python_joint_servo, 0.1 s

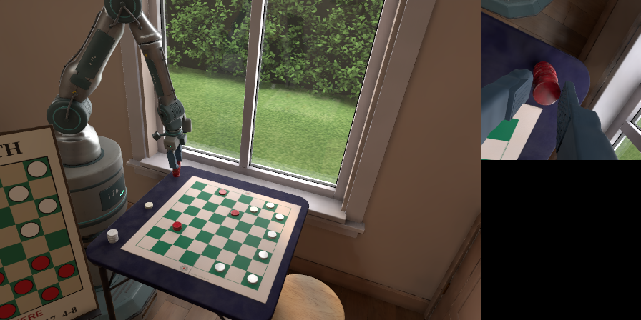R joints -30 25 141 56 15 -29, 318 227 783, -3 23 -97, -8 97 23, 33. Torso joints 104. Base. Camera 856 -853 1484, -21 84 -50, 96 28 7
arm.servo_j([-0.524, 0.444, 2.455, 0.975, 0.261, -0.507])
arm.gripper.move(0.033)
torso.move(0.104)
base.move(0.000, 0.000, 0.000)

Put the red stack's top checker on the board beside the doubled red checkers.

arm.servo_j([-0.527, 0.445, 2.453, 0.968, 0.262, -0.498])
arm.gripper.move(0.025)
